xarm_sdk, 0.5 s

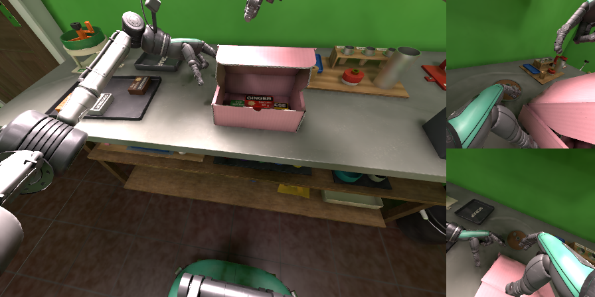R 636 38 236, -19 33 -92, 98 1 -20, 80, tips 15 -1 124, 24 94 126, 6 94 125, -10 40 66, -22 39 59. L 656 140 81, -32 -70 -64, -91 42 0, 96, tips 15 12 123, 24 -105 124, 6 -106 125, -10 -40 66, -22 -39 60. Base. Head 10 41. Camera 176 14 363, 58 13 -80, 17 -98 -4
right.set_servo_cartesian([636.3, 38.3, 235.9, -167.9, -19.1, 86.7])
right.set_gripper_position(709)
right.move_thumb(15.3, -1.0, 124.4)
right.move_index(23.7, 94.1, 125.6)
right.move_middle(6.4, 94.1, 125.3)
right.move_ring(-9.8, 40.5, 65.7)
right.move_little(-21.6, 39.3, 59.3)
left.set_servo_cartesian([656.2, 140.1, 81.4, -179.8, -50.2, -115.1])
left.set_gripper_position(850)
left.move_thumb(14.9, 12.0, 123.1)
left.move_index(24.1, -105.5, 124.4)
left.move_middle(5.9, -106.0, 125.4)
left.move_ring(-10.0, -40.2, 65.8)
left.move_little(-21.5, -38.7, 59.7)
base.move(0.0, 0.0, 0.0)
head.move(10.0, 40.9)

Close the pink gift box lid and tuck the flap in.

right.set_servo_cartesian([622.8, 38.6, 222.8, -168.0, -19.2, 86.5])
right.set_gripper_position(710)
right.move_thumb(15.4, -0.9, 124.4)
right.move_middle(5.9, 93.9, 125.3)
right.move_ring(-9.8, 40.5, 65.8)
right.move_little(-21.4, 39.1, 59.7)
left.set_servo_cartesian([651.2, 130.8, 71.6, -180.0, -50.1, -114.9])
left.move_thumb(15.0, 12.5, 122.6)
left.move_index(23.9, -105.4, 125.1)
left.move_middle(5.9, -106.1, 125.4)
left.move_ring(-10.1, -40.1, 65.8)
left.move_little(-21.2, -38.7, 59.7)
base.move(0.1, 0.1, 0.0)
